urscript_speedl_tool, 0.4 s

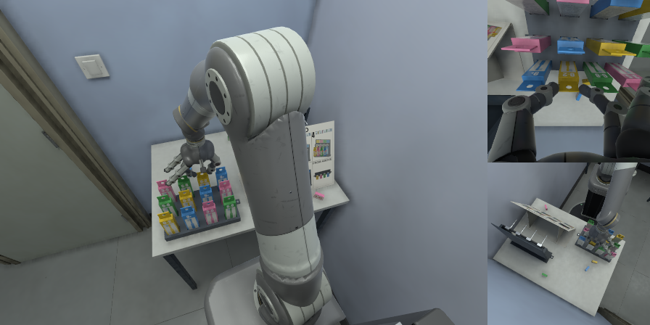R -165 641 512, -6 99 8, -96 -3 -28, 36, tips 0 -30 176, 30 124 157, 0 29 178, -30 125 157. Base. Head -23 49. Camera 819, 0 75 66, 100 0 0

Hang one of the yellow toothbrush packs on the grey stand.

speedl(in_tool([0.000, 0.000, 0.000, 0.00, 0.00, 0.00]), a=5)
rq_move(222)
set_thumb([0.000, 0.006, -0.001])
set_index([0.000, -0.026, 0.020])
set_middle([0.000, -0.005, -0.001])
set_ring([0.000, -0.018, 0.015])
set_base([0.000, 0.000, 0.000])
set_head([0.00, 0.00])
